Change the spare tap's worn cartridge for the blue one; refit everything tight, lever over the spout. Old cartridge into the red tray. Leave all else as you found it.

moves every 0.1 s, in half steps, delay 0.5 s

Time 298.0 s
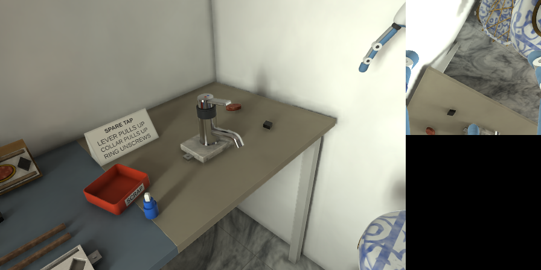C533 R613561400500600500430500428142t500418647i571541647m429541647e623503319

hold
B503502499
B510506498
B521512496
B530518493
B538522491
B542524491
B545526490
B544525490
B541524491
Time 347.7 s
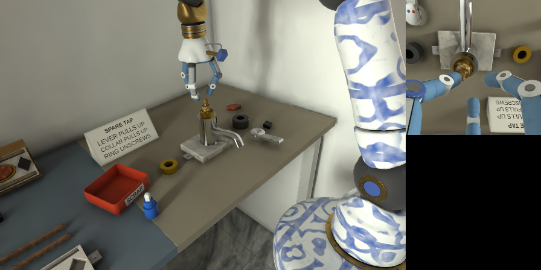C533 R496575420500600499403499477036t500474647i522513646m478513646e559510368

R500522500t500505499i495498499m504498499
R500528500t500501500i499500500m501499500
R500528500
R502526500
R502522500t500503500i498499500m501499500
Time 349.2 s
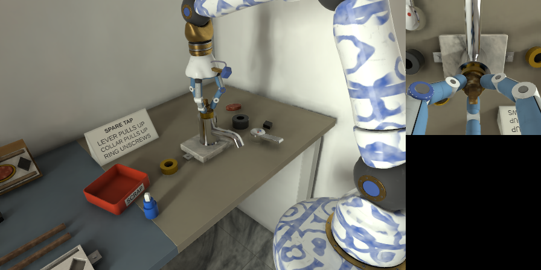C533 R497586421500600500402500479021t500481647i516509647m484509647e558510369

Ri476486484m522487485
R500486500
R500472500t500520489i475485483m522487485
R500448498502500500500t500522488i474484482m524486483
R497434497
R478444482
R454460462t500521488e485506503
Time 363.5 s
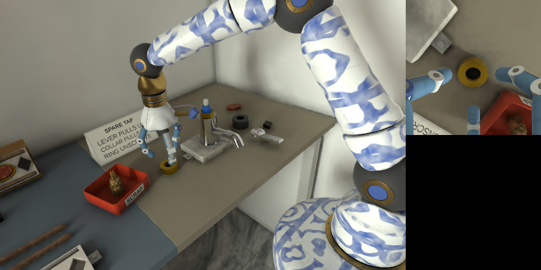C533 R469607394500600500446500416063t500461646i534520646m466520646e543518372

R500528502t500503500i496498500m504497500
R500528500t500501500i499499500m501499500
R502520500t500504500i496498500m504498500
R502512500t500504500m504498500
Ri496498500
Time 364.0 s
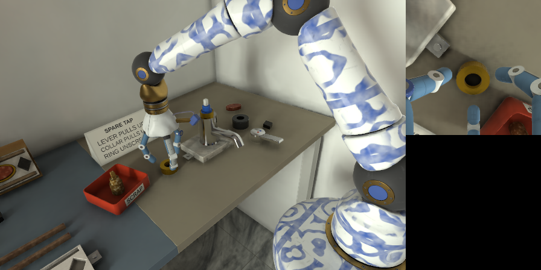C533 R469611395500600500446500416063t500461646i534520646m466520646e542519373

Rt500504500i496498500m504498500
Rt500504500m504498500
Rt500504500i497498500m504498500
Rt500504500i500500501m499500500
Rt500504499i494497498m506496498
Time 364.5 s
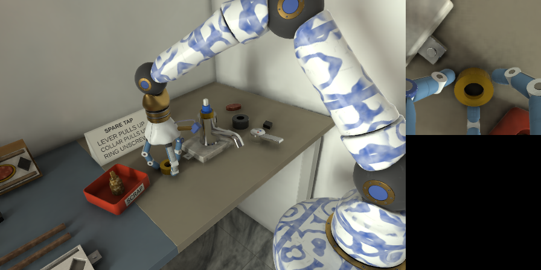C533 R469617395500600500446500416051t500466646i529517646m471517646e541521375

Rt500510496i485492494m515491494
Rt500516493i478487489m523486489
hold
Ri480489491
Rm522488490
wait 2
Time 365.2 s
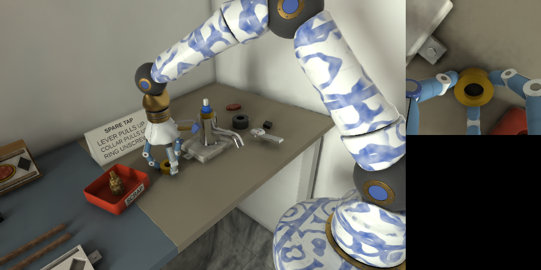C533 R469617395500600500446500416043t500471646i526515646m474515646e541521375

R500488500
R500472500
R500442500
R500412500500494500500
R502388500500472500500
R505378503500448500500
R517378514500436500500
R534388531500434498500
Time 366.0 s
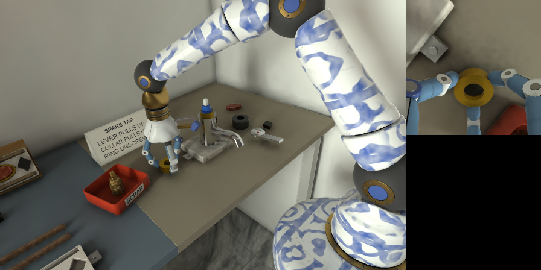C533 R469612395500600500446500416043t500471646i526515645m474515646e542519373

R557420553500434498500
R577454572500434500500
R591478584498434500500
R591492584500436498500i479490492m522487490
R574506569500448498500e541496518
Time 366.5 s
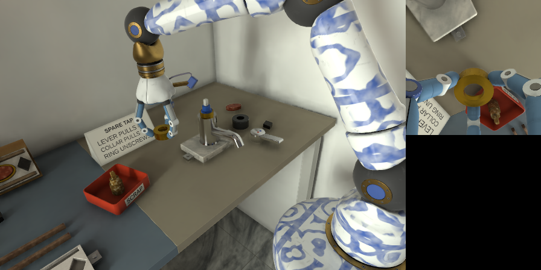C533 R471582397499600500482500402043t500471646i526515645m474515646e550514370

R552510548500464498500
R527508525500482498500
hold
hold
R499504498
